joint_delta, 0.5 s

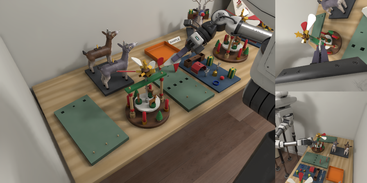R joints 79 78 -87 114 -51 69 -14, 652 16 218, -2 83 -56, 66 -41 -63, 3. Torso joints 672. Base. Camera 43 370 679, 71 -22 -67, -33 -94 -4

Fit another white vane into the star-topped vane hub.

R644432449646515369611497 B500500500
